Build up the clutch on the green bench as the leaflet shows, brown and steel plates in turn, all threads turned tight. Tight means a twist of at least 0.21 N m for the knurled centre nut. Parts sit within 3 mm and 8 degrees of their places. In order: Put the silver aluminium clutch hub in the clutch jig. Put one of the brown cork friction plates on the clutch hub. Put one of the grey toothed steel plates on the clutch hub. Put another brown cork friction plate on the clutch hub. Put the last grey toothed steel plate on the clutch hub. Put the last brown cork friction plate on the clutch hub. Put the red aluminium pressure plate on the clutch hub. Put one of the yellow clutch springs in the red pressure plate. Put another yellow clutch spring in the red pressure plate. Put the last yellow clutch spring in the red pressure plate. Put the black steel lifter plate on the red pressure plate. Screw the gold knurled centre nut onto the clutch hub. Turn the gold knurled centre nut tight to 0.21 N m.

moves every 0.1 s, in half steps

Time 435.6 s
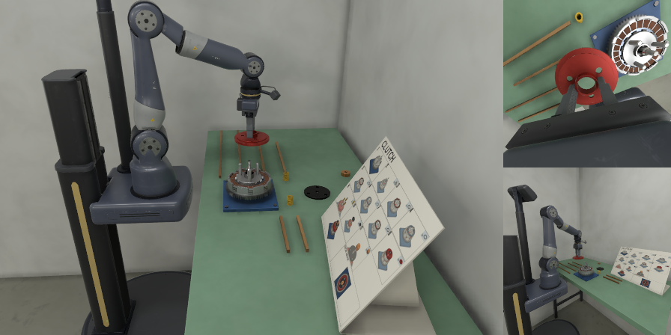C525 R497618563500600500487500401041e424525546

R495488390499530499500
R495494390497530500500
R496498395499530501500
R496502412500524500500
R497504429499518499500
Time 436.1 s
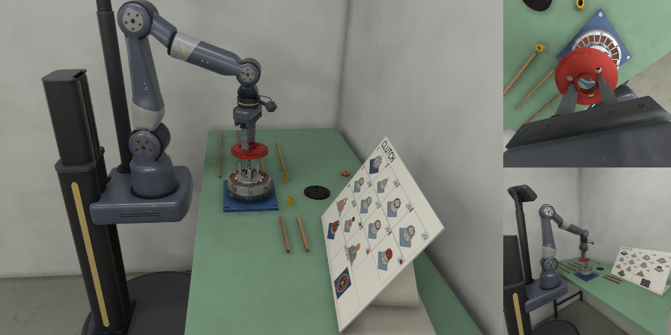C525 R495618536500600501462501408041e420524544

R499510453497512500500
R499514475499508501500
R499516486500504500500
R500516492
R500516494
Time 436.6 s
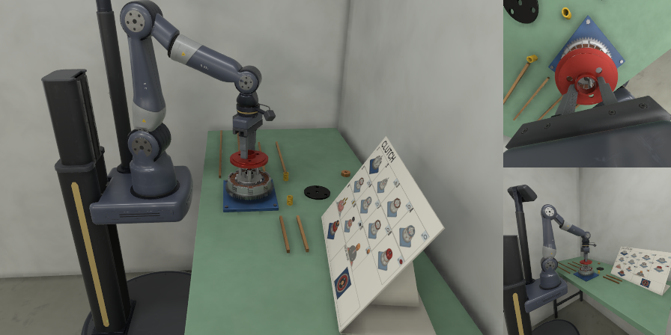C525 R495622531500600500457500410041e422524543

R500518497500502500500
R500518497
R500514500500500500500
R500506500
hold
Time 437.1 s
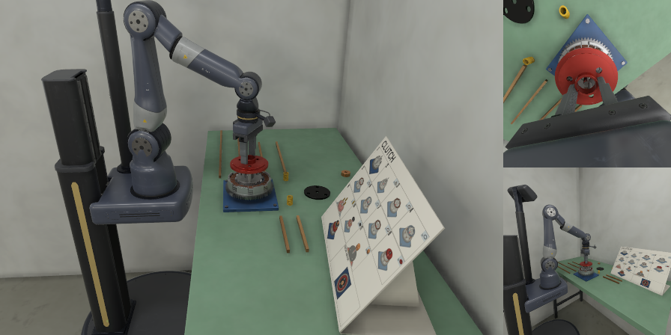C525 R495626530500600500457500410041e424525542

hold
hold
hold
hold
hold
R500500500
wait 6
R499500501
R499504501
R497508500500502500500
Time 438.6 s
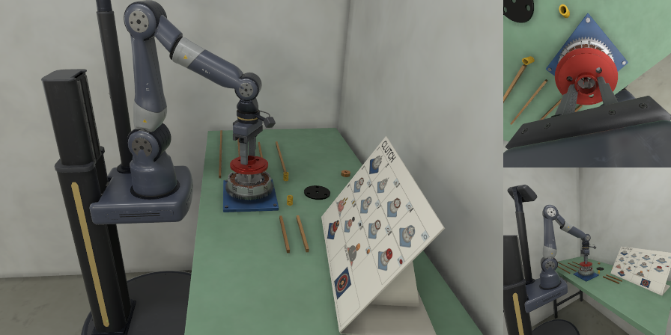C525 R495627531500600500457500410041e425525542

R497510500
R500510500
R500510500
R499510499
R499508499
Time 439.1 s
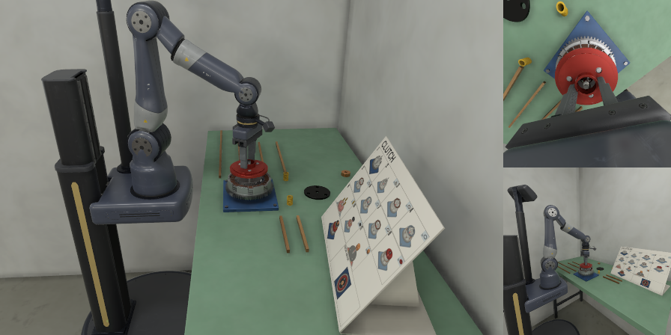C525 R495631531500600500456500410041e426525542

R500508500
R500510500
R500510500
R499510499
R499510499
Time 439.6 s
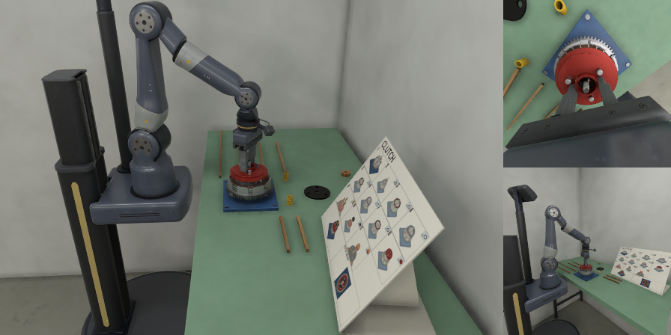C525 R495633531500600500456500410041e428525542

R499508499
R500508500
R500510500
R500510500
R499510499
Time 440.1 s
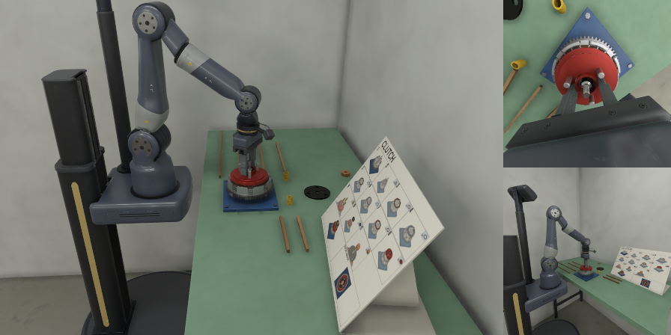C525 R495637531500600500456500410041e430525541

R499508499
R500508500
R500506500
hold
R499502499500500500510
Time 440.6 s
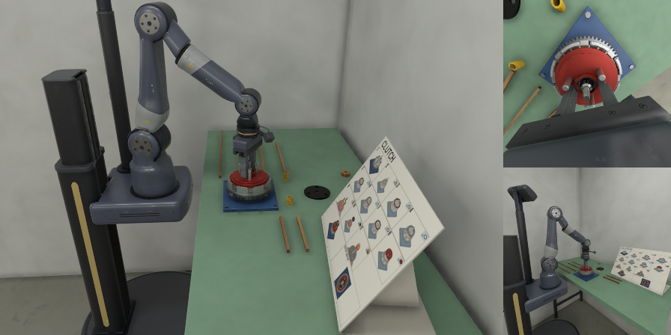C525 R495638531500600500456500410041e432526541

R499502499500500500506
hold
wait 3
R500488500499500499500
R499474499497500500500
R499452499496500499500
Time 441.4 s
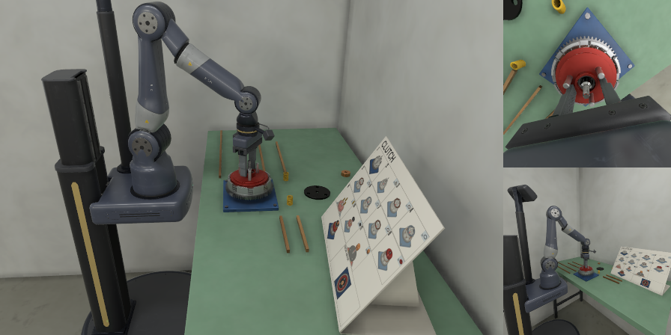C525 R495637531500600499456499410047e430525542

R503436497494500500487
R511436494493504499500
R525452490493510499500
R547474484493518499500
R568494479493524499500
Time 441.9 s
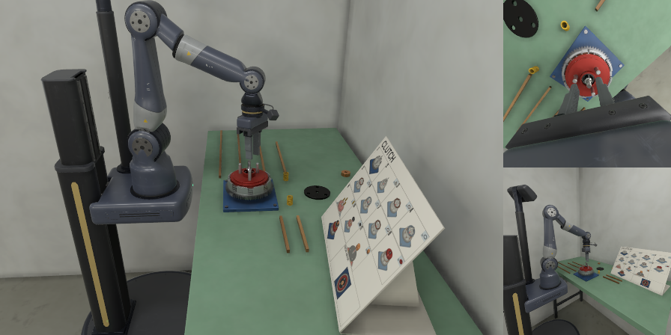C525 R501622529501600493449494414034e427525542

R582504475491530498500
R589510474493534496500
R591514472491534495500
R591518472490534493500
R589524474491534492500
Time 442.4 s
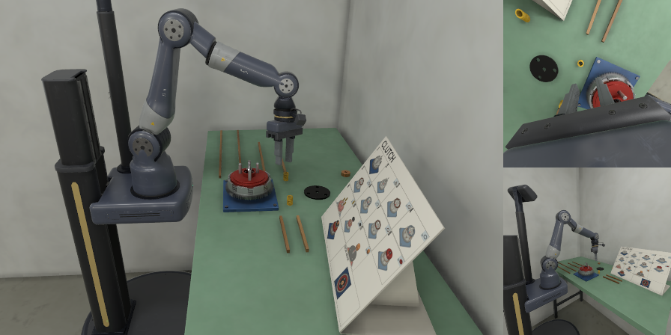C525 R525625522500599485425490435034e450531540

R588530472491534492500
R588532472491534492500
R587534474491534492500
R587534474491534489500
R587536474491534489500
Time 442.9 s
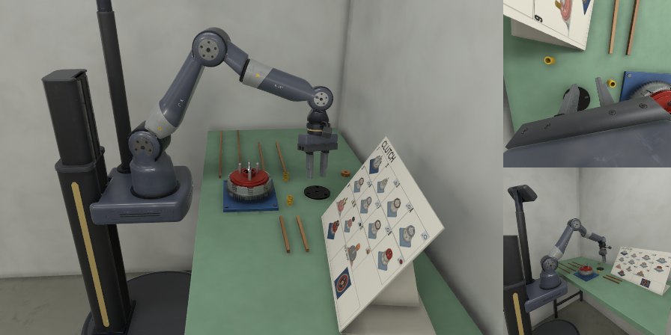C525 R549634515501597477407492463034e472544537

R584534474491532489500
R581534474491532489500
R568528479493526490500
R553520484494520492500
R538512488497514494500
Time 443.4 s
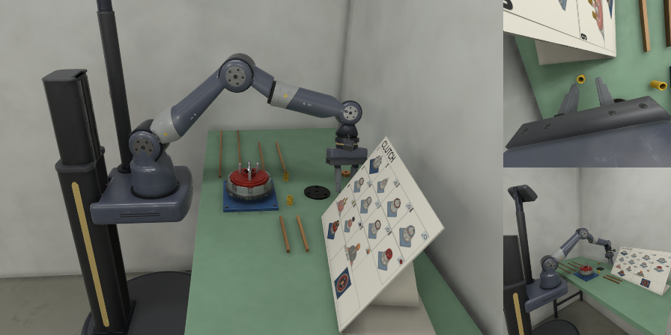C525 R569642509501595470401498490034e489561536

R522508493498508496500
hold
hold
hold
hold
hold
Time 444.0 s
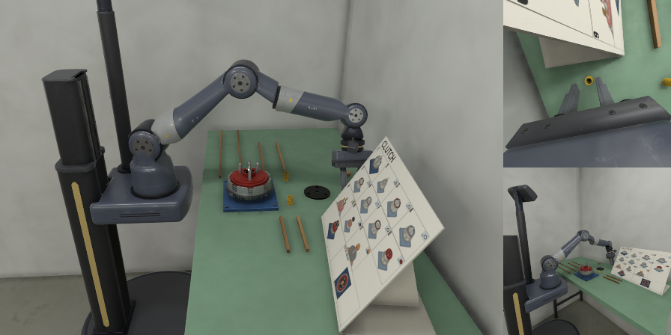C525 R573644508502595469400500493034e491564535

R497506497
R497514494500502500500
R497522494
R497526494
R496528496
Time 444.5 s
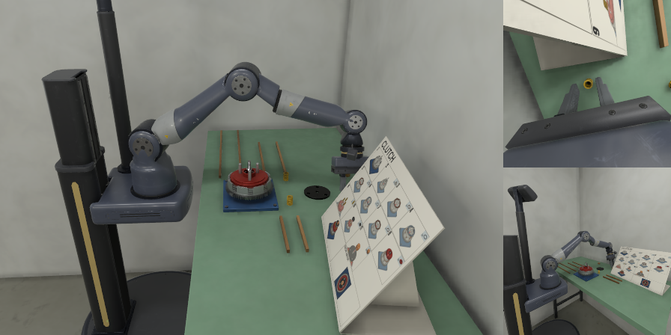C525 R572648507502595469400500494034e492566535

R497526497
R497520500
R497514500
hold
hold
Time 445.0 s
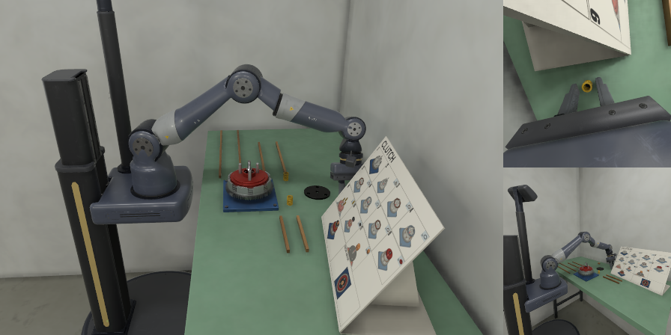C525 R572653507502595469400500494034e493567534

R499498499500500500466
hold
hold
R499498501
hold
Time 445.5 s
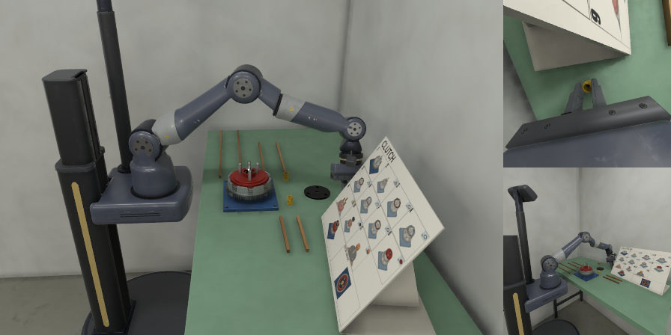C525 R572653507502595469400500494018e493568534

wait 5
R496498499
hold
hold
hold
R500486500
R497470500
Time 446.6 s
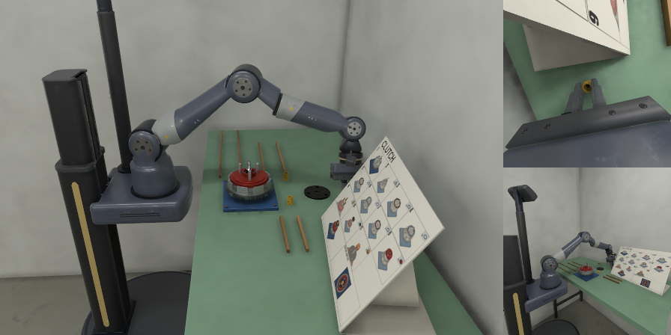C525 R572652507501595469400500494018e493567535

R493448502500498500500
R486430503500496500500
R462426509500492500500
R435432511500488500500
R414444516501484501500
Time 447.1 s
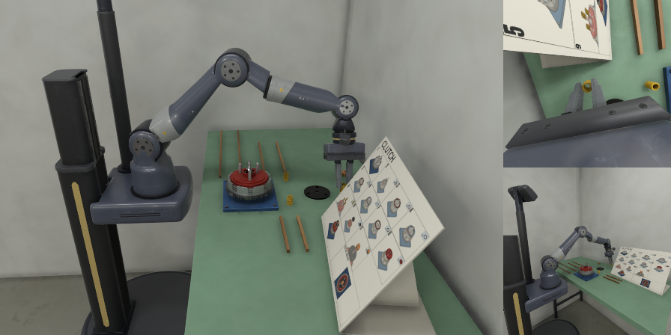C525 R564636508504595469401500488018e483554536

R403456520501480501500
R402460521501480501500
R400460520501480501500
R400460520501480501500
R400460520501480501500
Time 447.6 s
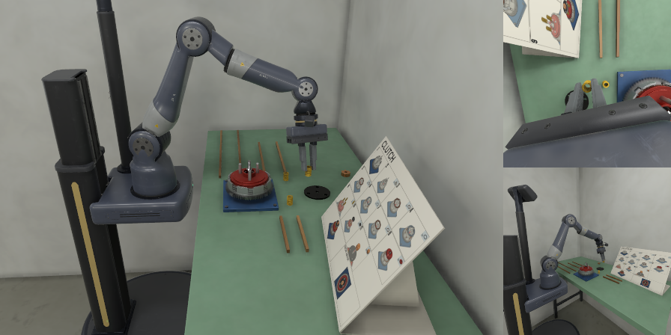C525 R538625514509595471405500469018e456534539

R402462521501480501500
R402466521500480500500
R399472521500480500500
R400482520500480500500
R412492517499484501500
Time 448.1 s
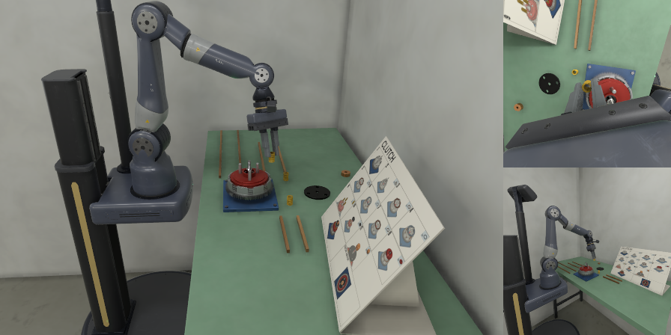C525 R511617520515595473413500451018e427525543

R427500514499486501500
R449506511500490503500
R466512507501494501500
R482516502500496500500
R489518500
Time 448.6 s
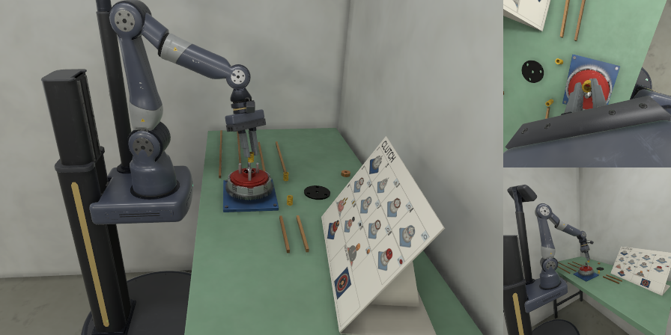C525 R498619522517595474417500444018e414524544

R494518500
R497518500
R500516500
R500514500
hold
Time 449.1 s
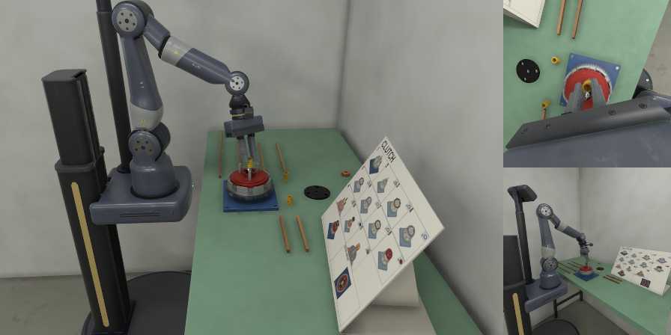C525 R497624523517595474417500444018e416524544

R499504499
hold
hold
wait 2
R501498499
R503500500
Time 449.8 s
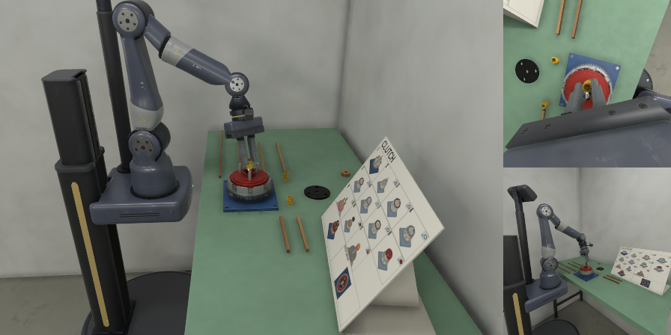C525 R497625522517595474417500444018e416524544

hold
R501500499
hold
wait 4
R497502500
R496504499
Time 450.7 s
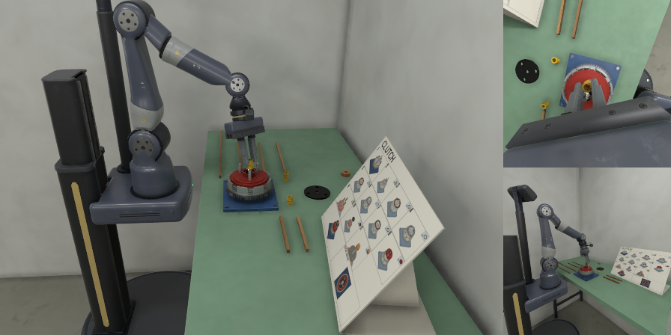C525 R497625522517595474417499444018e416524544

R497508500
R499510499
R500510500
R499510499
R500510500
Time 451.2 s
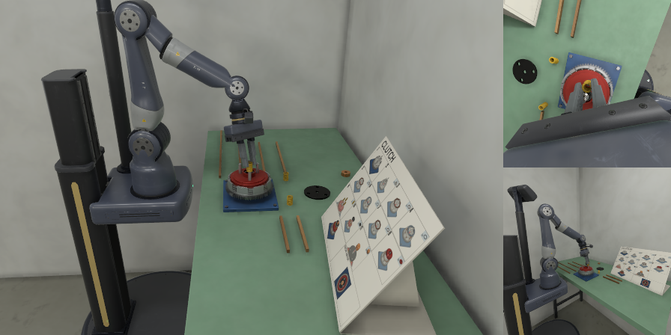C525 R497627522517595474417499444018e418524544

R500510500
R500510500
R497510500
R497510500
R500510500
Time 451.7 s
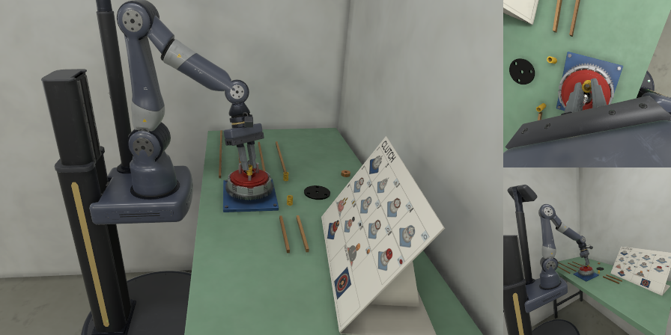C525 R497630522517595474417500444018e420524543

R500510500
R499510501
R499510501
R499510501
R499512501
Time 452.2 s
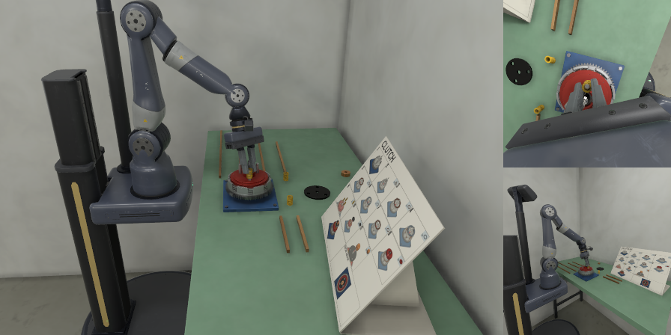C525 R497633522517595474417499444018e422524543

R499510501
R499506501
R499502501
R499502501503500500510
R499500501501500501508
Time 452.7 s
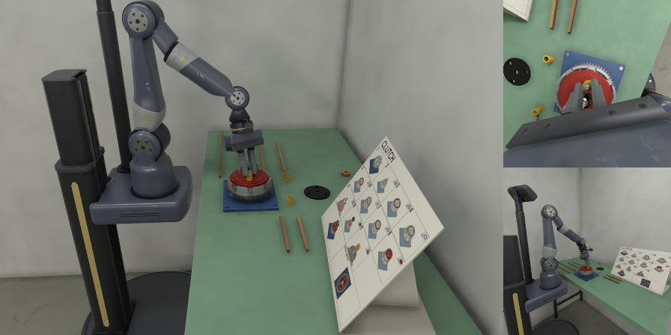C525 R497635522517595474417500444019e423525543

hold
hold
hold
hold
R500494500504500501500
R499488501507500504500
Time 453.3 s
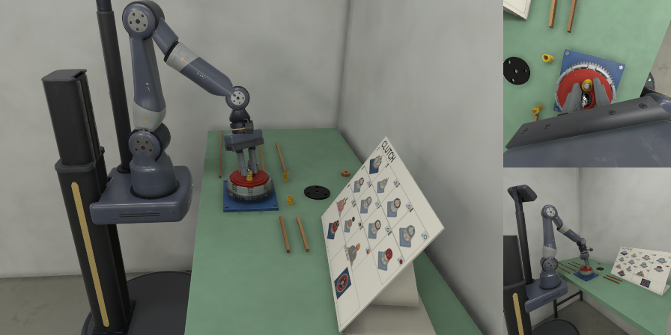C525 R497634523516596476417500444026e423525543

R497478500513500509500
R497468503519500512500
R496462504522500515500
R496460507523500516508
R505468513520500513500
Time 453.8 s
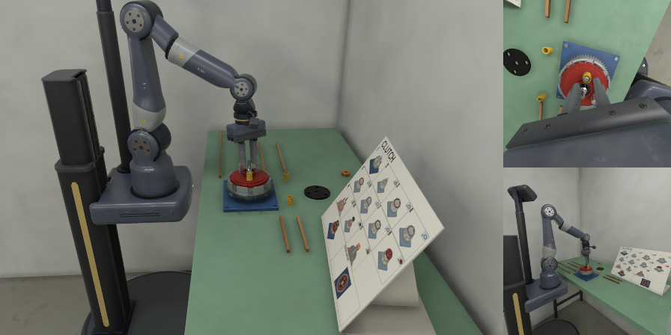C525 R496627523506599490417500444026e422524543

R514476521516502509500
R530488536509504505500
R545498552503506503500
R559510565501508501500
R565518571500510500500
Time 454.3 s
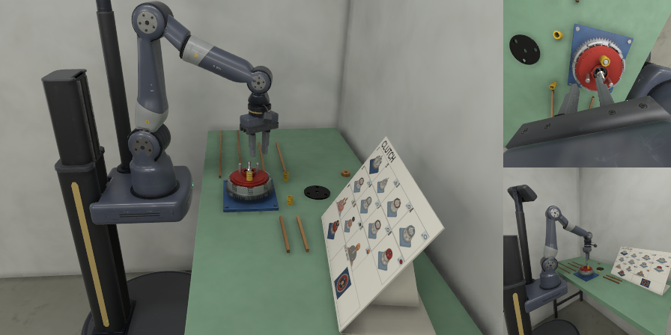C525 R503623533500600500416500446034e432526542

R565532571500510500500
R562544568500510500500
R555556561501510499500
R548562555500510497500
R539558544500508497500
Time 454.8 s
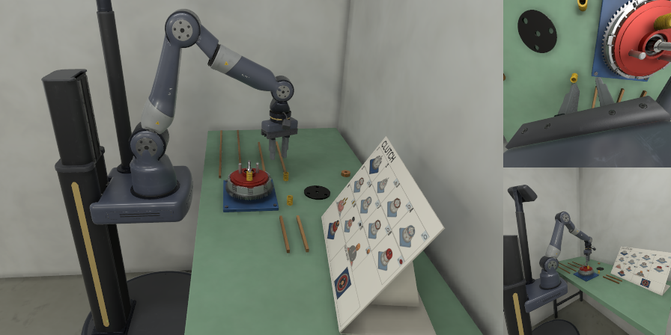C525 R521636553499600500410499456034e451531547

R530548533501506499500
R518532519
R512518511500502500500
R504506504
hold
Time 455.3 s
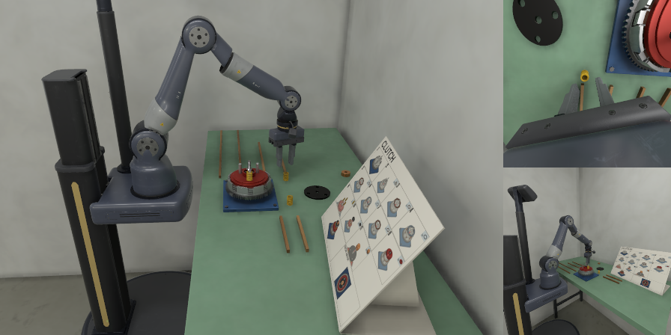C525 R527644559499600500409499459034e460536550

hold
hold
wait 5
R499506499
R500516497
R504526496
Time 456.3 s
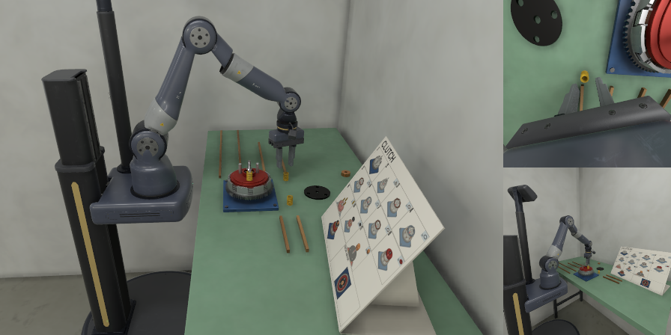C525 R527646558499600500409499458034e461536550

R506530497
R504532498
R501526499
R499520499
R499514499
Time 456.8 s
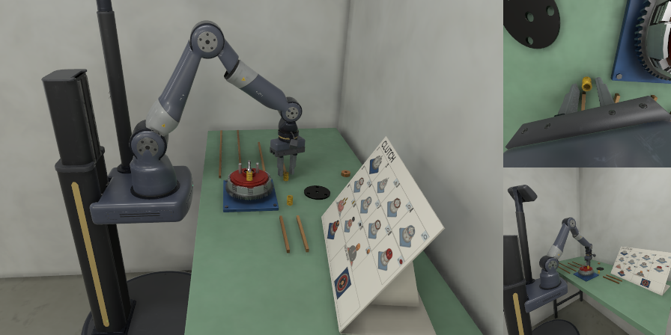C525 R528653558499600500409499459034e465539550

R499508499
hold
hold
R499498499501502499466
hold
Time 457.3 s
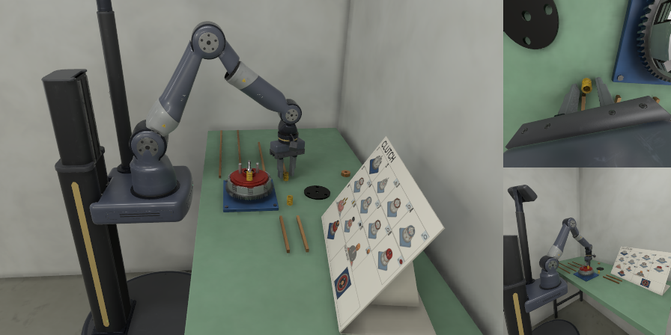C525 R528654558500600500409500459033e466539550

R499498499500500500500
hold
hold
hold
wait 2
R499488501
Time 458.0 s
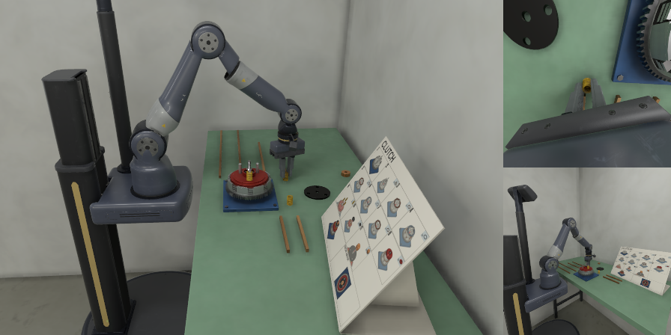C525 R528654558500600500409500459017e466539550

R499474501500498500500
R499452499500490500500
R500430497500482500500
R499412499500476500500
R497402497500472500500
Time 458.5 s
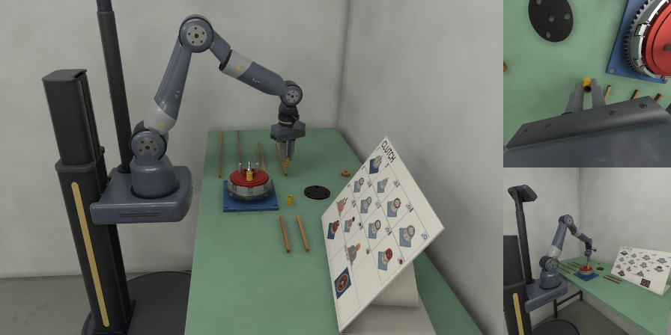C525 R528639558500600500414500448017e458535549

R487410491500468500500
R471422481501468501500
R451442468501468501500
R432460456500468500500
R417472448500468500500
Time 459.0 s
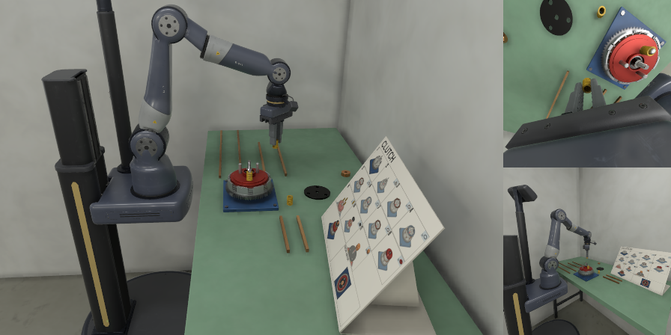C525 R515620550500600500436500423017e441528546

R416480447500470500500
R416488447499470501500
R417492448499470501500
R427498455501474501500
R443504464501480501500
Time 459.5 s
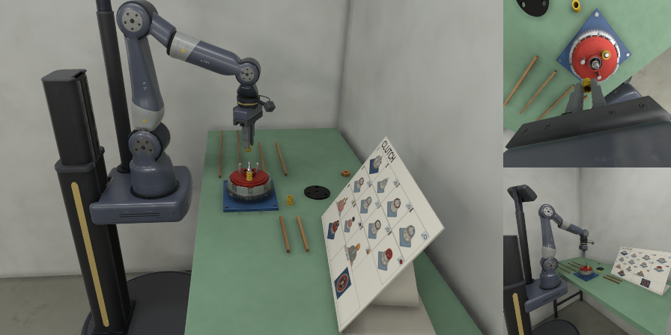C525 R494618537500600501459501409017e419524544

R464510475499486501500
R478512485499492501500
R487516491
R491516495500498500500
R497518497
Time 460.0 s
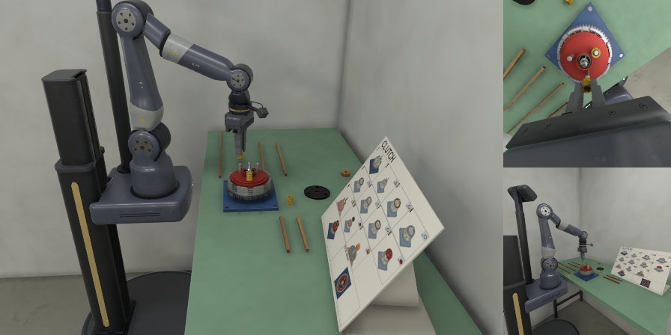C525 R489622534500600500464500407017e415524544

R499518499
R499516499
R499512499
R500508500
hold
